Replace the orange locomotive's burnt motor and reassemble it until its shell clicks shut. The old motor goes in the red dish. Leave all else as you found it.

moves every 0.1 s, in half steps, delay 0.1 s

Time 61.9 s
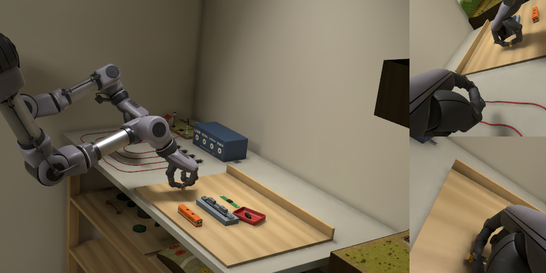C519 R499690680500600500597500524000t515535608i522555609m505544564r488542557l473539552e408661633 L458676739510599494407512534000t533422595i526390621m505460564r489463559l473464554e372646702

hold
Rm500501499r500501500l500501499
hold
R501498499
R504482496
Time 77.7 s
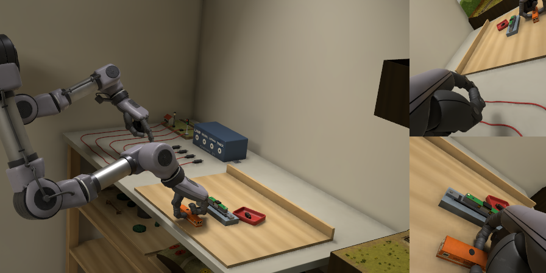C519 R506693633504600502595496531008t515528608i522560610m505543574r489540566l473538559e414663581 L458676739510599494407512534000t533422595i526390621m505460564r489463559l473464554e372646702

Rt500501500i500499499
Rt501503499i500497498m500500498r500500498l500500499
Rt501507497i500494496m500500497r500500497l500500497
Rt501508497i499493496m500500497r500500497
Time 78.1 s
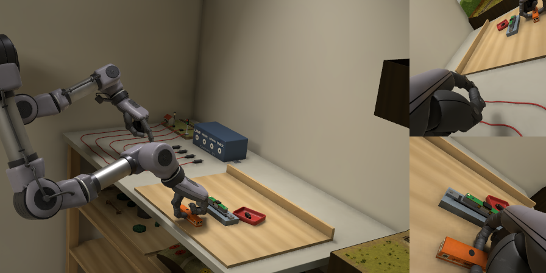C519 R506693633504600502595496531007t515529608i522559609m505543572r489540564l473538558e414663581 L458676739510599494407512534000t533422595i526390621m505460564r489463559l473464554e372646702

Rt501509497i499492496m500500497r500500497l500500498
Rm500500497r500500497l500500498
R500498500m500500497r500500497l500500498
R500492500i499491496m500500497r500500497l500500498
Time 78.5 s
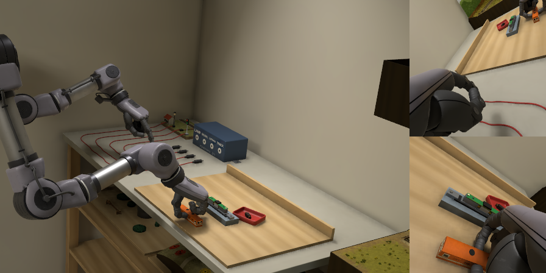C519 R506693633503600502595496531006t515530608i522559609m505543569r489540561l473538555e414663581 L458676739510599494407512534000t533422595i526390621m505460564r489463559l473464554e372646702

R500484500
R500474500m500500497r500501497l500501498
R500468500
R500478500m500500497l500501498
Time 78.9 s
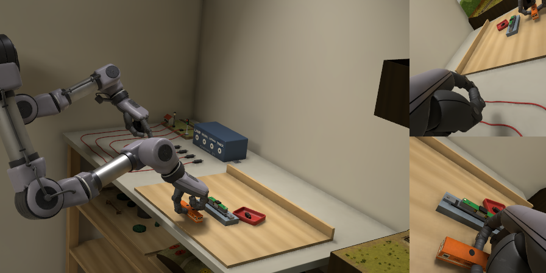C519 R506688633504600502595496531006t515530608i522559610m505544565r488541557l473539553e416662580 L458676739510599494407512534000t533422595i526390621m505460564r489463559l473464554e372646702

Rm500501498r500501499
hold
Rm500501499r500501499l500501499
R503498500
R504482501
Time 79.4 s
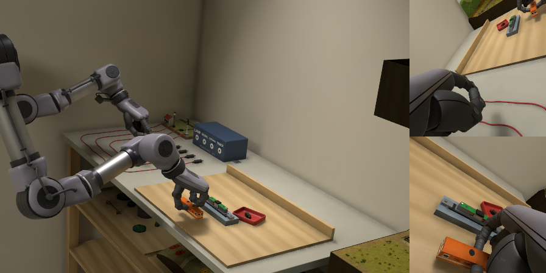C519 R506687633503600502595496531007t515530608i522559610m505545563r488543555l472540551e416661580 L458676739510599494407512534000t533422595i526390621m505460564r489463559l473464554e372646702

R512466508500502500500
R536468523
R560480538500502500500
R571490545499502499500
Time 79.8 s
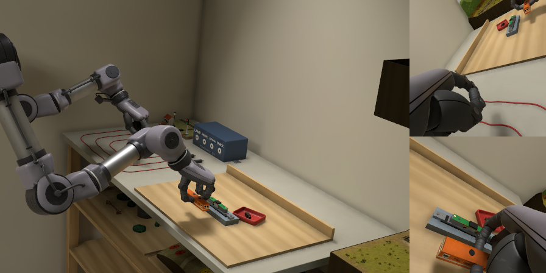C519 R512682637503600502595496530007t515530608i522559610m505545563r488543555l472540551e421660584 L458676739510599494407512534000t533422595i526390621m505460564r489463559l473464554e372646702

R571498545499502499500
R552508533499502499500
R532514519
R512512508
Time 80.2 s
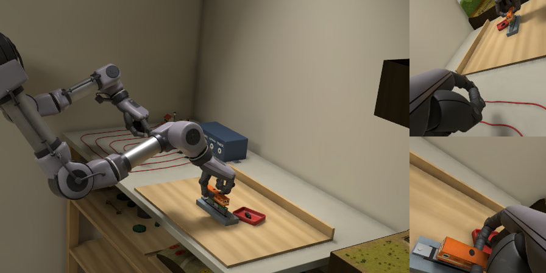C519 R525682645504600501596496529007t515530608i522559610m505545563r488543555l472540551e430657601 L458676739510599494407512534000t533422595i526390621m505460564r489463559l473464554e372646702

R503506503
hold
hold
R500508500501500499500
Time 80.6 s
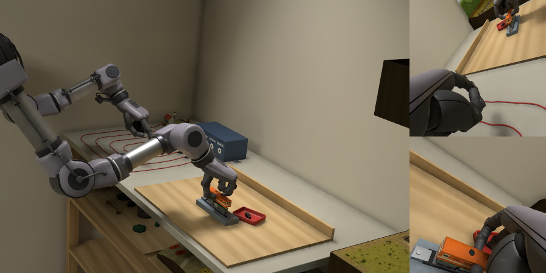C519 R526683646504600501596496529007t515530608i522559610m505545563r488543555l472540551e430657603 L458676739510599494407512534000t533422595i526390621m505460564r489463559l473464554e372646702

R499516501
R497522500
R500520500
R500516500
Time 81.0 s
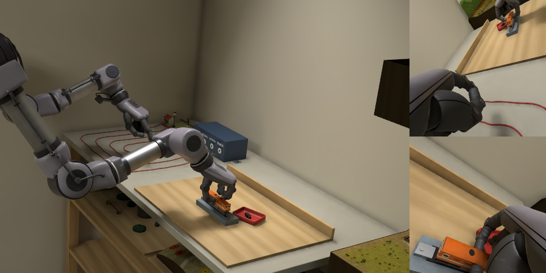C519 R525686646505600502596495529007t515530608i522559610m505545563r488543555l472540551e429657603 L458676739510599494407512534000t533422595i526390621m505460564r489463559l473464554e372646702

R500510500t501506498i499493497
Rt501502499i500498499
Rt500499500i500501500
hold
Rt500499500i500501500
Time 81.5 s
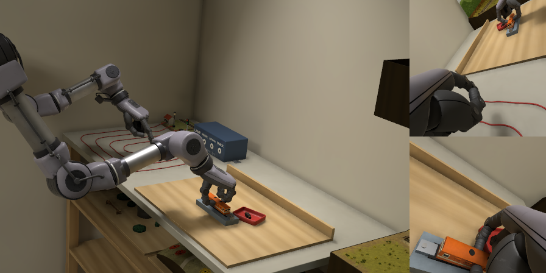C519 R526688646505600502596495529009t515529608i522560610m505545563r488543555l472540551e428658603 L458676739510599494407512534000t533422595i526390621m505460564r489463559l473464554e372646702

Rt500499500i500501500
Rt500497500i500503500
Rt500495500i500507500m500499503r500499503l500499502
Rt500497500m500499506r500499505l501498505
R500500500t501500500i500503499m500500506r500499505l501498505
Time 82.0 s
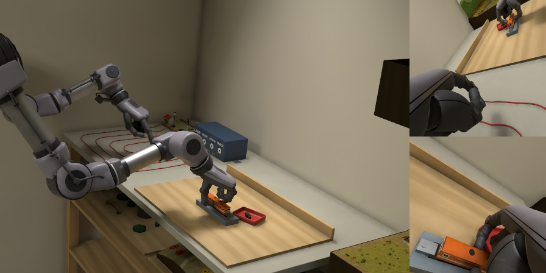C519 R525688646505600501596495529015t515524608i523565610m505544564r488542557l472539552e428658603 L458676739510599494407512534000t533422595i526390621m505460564r489463559l473464554e372646702

Rt501502500m500500506r500499506l500499505
Rm500500506r500499505l500500504
Rt500501500r500499504
hold
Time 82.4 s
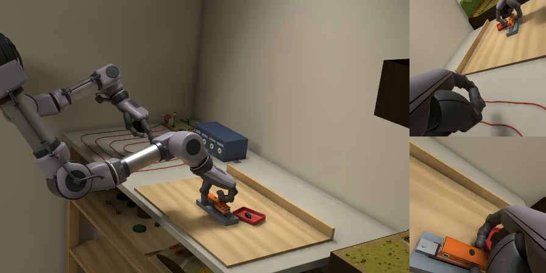C519 R525688646505600502596495529014t516526608i523567609m505544574r489540565l473538559e428658603 L458676739510599494407512534000t533422595i526390621m505460564r489463559l473464554e372646702

hold
R499482499r500500501
R496466499
R483472492501498501500
R468492484
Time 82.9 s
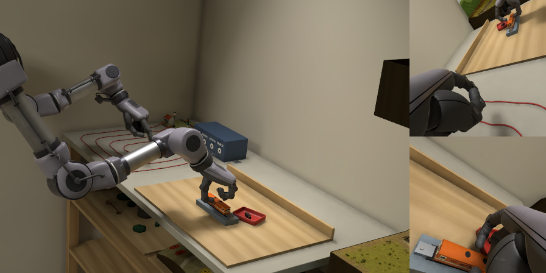C519 R525684645505600501596495529014t516526608i523567609m505544574r489540566l473538559e429657602 L458676739510599494407512534000t533422595i526390621m505460564r489463559l473464554e372646702

R473508485500498503500
R489516495
R497518500
R497522500i500500501
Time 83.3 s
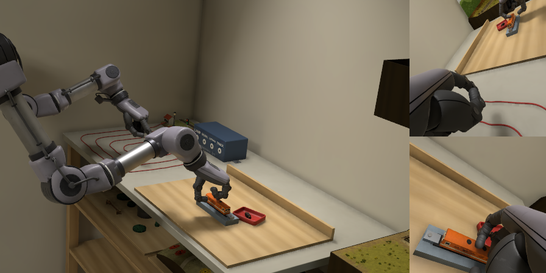C519 R520685643504600502595496530014t516526608i523566609m505544574r489540566l473538559e426659597 L458676739510599494407512534000t533422595i526390621m505460564r489463559l473464554e372646702

R496528499
R493532499
Ri500503505
R489528497i500505506
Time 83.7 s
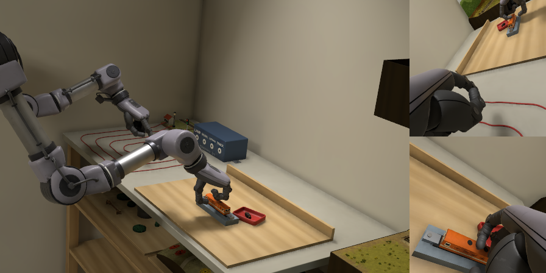C519 R521686643505600503595494530013t516526608i523564605m505544574r489540566l473538559e425659597 L459676739510599494407512534000t533422595i526390621m505460564r489463559l473464554e372646702

Ri500505507
Ri501506508
R489526497t500498500i501510508
R489512497t500494500i501515508
R490494496t500491502i502521508
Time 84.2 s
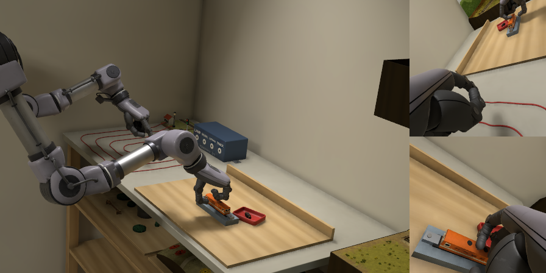C519 R521686643506600503595494530014t516525608i523565607m505544574r489540566l473538559e425660597 L459676739510599494407512534000t533422595i526390621m505460564r489463559l473464554e372646702

R496468496t500493501i502521506
R501444493t500496500i502519504
R505428483i500501498
R505430472i499491496
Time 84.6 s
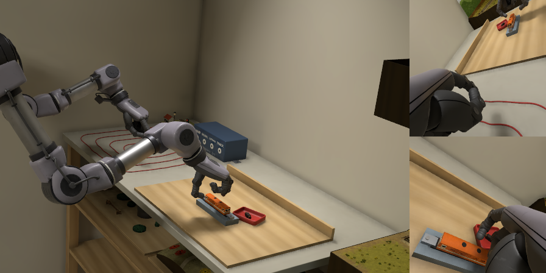C519 R520677642504600502595496530034t516517609i524587614m505544574r489540566l473538559e429657595 L458676739510599494407512534000t533422595i526390621m505460564r489463559l473464554e372646702

R503444473i499490496
R502464483
R501482493
Ri500499500
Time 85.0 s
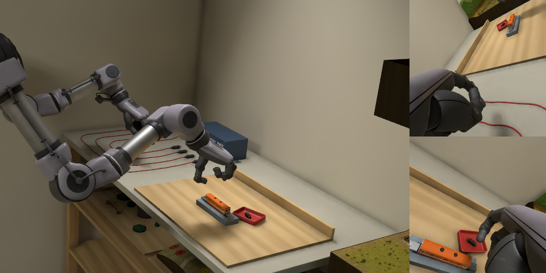C519 R521666637504600502595496530029t516516609i524577610m505544574r489540566l473538559e433654589 L458676739510599494407512534000t533422595i526390621m505460564r489463559l473464554e372646702

R500500500
hold
R501502501t500504500i500498500
R505516510t500507500i500495500
R509534520
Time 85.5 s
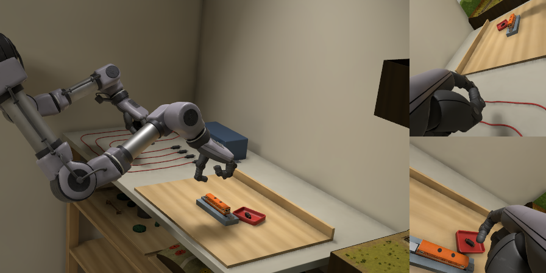C519 R521666637503600502595496530028t516517609i524575610m505544574r489540566l473538559e433653590 L458676739510599494407512534000t533422595i526390621m505460564r489463559l473464554e372646702

R514550529t500501500i500499500
R515558534t500502499i500497499m500500499r500500499
R515556531t500498500i500499500m500500501r500500499
R512548522t500501500m500500501r500499500
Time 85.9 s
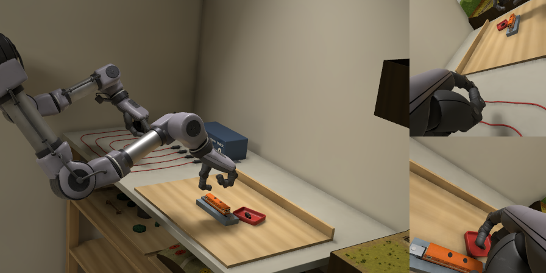C519 R524676643503600502595497530020t516522608i523571609m505544574r489540566l473538559e431656598 L458676739510599494407512534000t533422595i526390621m505460564r489463559l473464554e372646702

R507540513t500503499i500496499m500500499r500500499
R503532506501498499500t500501500i500499500m500499500r500500501
R500528500t500502500i500498500r500501500
R499524499500500500500t500499501i500501501m500500501r500500501
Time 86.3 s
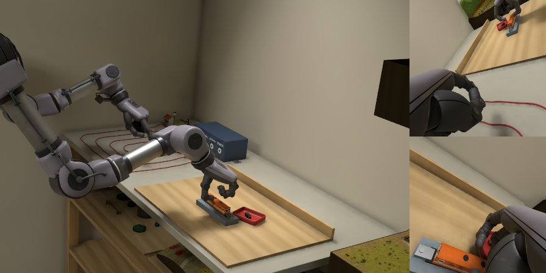C519 R525685646503600502595496531017t516524608i523568609m505544574r489540565l473538559e430657602 L458676739510599494407512534000t533422595i526390621m505460564r489463559l473464554e372646702

R499514501t500499500
hold
R500500500i500501500
Rt500502500i500498500
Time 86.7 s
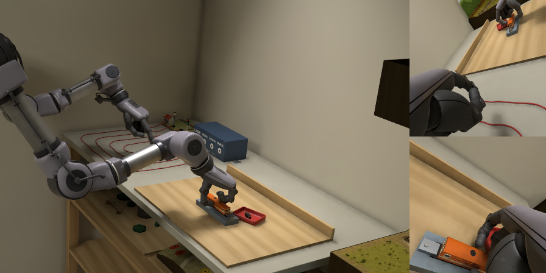C519 R525688646503600502595496531018t515523608i523569610m505543575r489540566l473538559e429657603 L458676739510599494407512534000t533422595i526390621m505460564r489463559l473464554e372646702

Rt500505500i500495500
hold
Ri500495500
Ri500495500
Rt500501500i500495500
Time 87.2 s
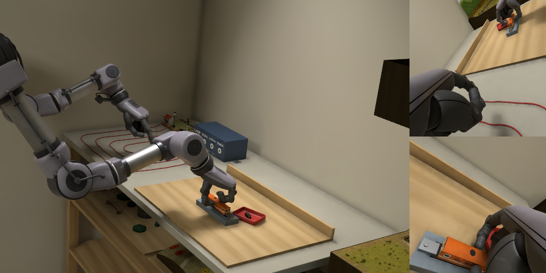C519 R525688646503600502595496531011t516528608i522564610m505544575r489540566l473538559e429657602 L458676739510599494407512534000t533422595i526390621m505460564r489463559l473464554e372646702

Rt500502500i500495500
Rt500504500i500499500
Rt500503499i500496498m500500499r500500499
Rt501507496i500492495m500500497r500500497l500500498
Rt501510495i499489493
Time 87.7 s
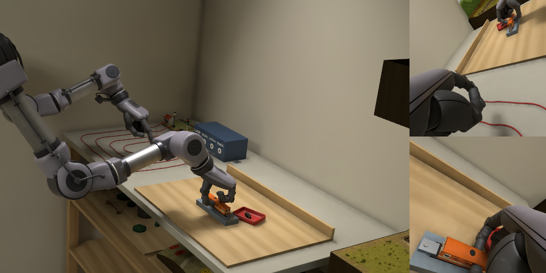C519 R525688646503600502595496531007t515530608i522559610m505544574r489540566l473538559e429657602 L458676739510599494407512534000t533422595i526390621m505460564r489463559l473464554e372646702

Ri499490494m500500497r500500497l500500497
Rt502512496i499488494m500500497r500500497
Rm500500497r500500497l500500498
Rm500500497r500500497l500500498
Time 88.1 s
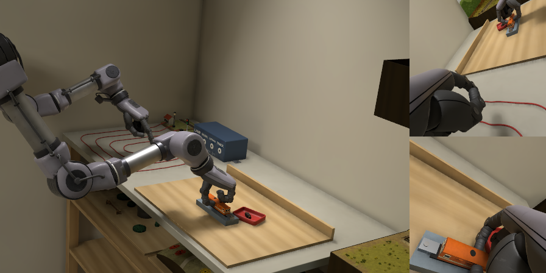C519 R525688646503600502595496531006t515530608i522559610m505544569r489540561l473538556e429657602 L458676739510599494407512534000t533422595i526390621m505460564r489463559l473464554e372646702

hold
R500498500t502512495m500500497r500501497l500501498
hold
R500494500m500500497r500501498l500501498
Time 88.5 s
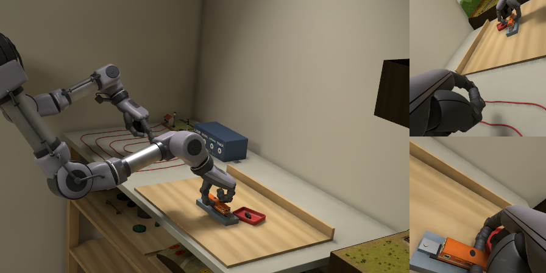C519 R525688646503600502595496531006t515530608i522559610m505544566r488541558l473538553e429657602 L458676739510599494407512534000t533422595i526390621m505460564r489463559l473464554e372646702

hold
R503494500m500501498r500501499l500501498
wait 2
R501498501
R500502500t501509496i499491494r500501500
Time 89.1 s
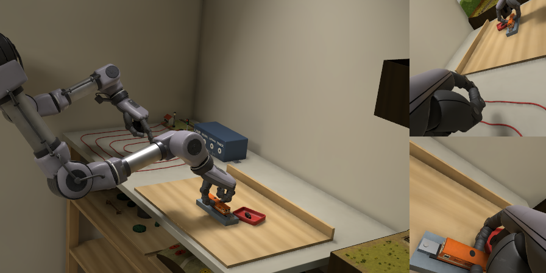C519 R525688646503600502595496531007t515530609i522559610m505545563r488542556l472540551e429657602 L458676739510599494407512534000t533422595i526390621m505460564r489463559l473464554e372646702

Rt501503499i500497498
R500502500t500499500i500501500r500499500
R500502500r500499500
Rt500499500i500501500
Rt500499500i500501500
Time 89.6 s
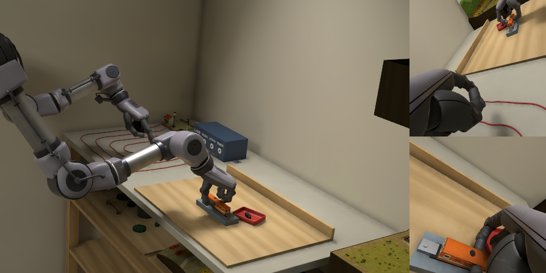C519 R525688646503600502595496531009t515529609i522560610m505545563r488542556l472540551e429657602 L458676739510599494407512534000t533422595i526390621m505460564r489463559l473464554e372646702

Rt500497500i500503500
Rt501493500i501508500m500499503r500499503l500499503
Rm500499507r500499505l500499504
Rt500498500i500505499m500499507r500499505l500499505
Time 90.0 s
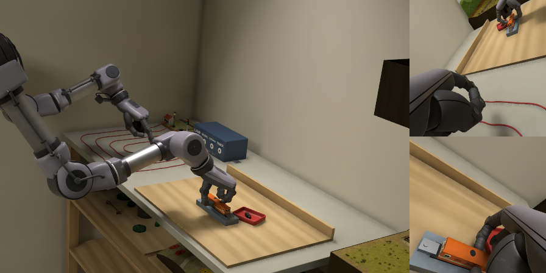C519 R525688646503600502595496531017t515523609i523566610m505544565r488541558l473539552e429657602 L458676739510599494407512534000t533422595i526390621m505460564r489463559l473464554e372646702

R500498500t500501500m500500506r500499506l500499505
R500482500t500498500i501504500m500500504l500499504
R501462499t500494500i501507500m500500503r500500503
R498448493r500500502
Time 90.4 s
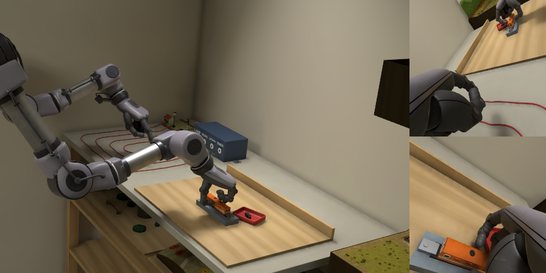C519 R525687646503600502595496531019t515522609i523569610m505543572r489540564l473538558e429657602 L458676739510599494407512534000t533422595i526390621m505460564r489463559l473464554e372646702

R493440487l500500501
R485434472
R482436461i500501500
R483450462
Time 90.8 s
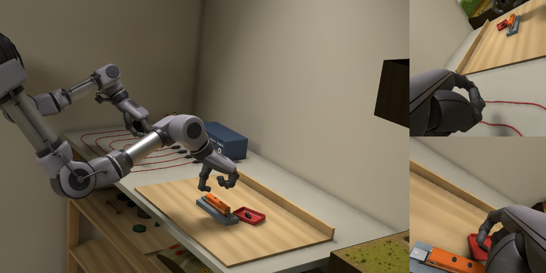C519 R524674643504600502595496531028t515517609i524575610m505543574r489540566l473538559e432656598 L458676739510599494407512534000t533422595i526390621m505460564r489463559l473464554e372646702

R488464475
R493482487
hold
R500500500
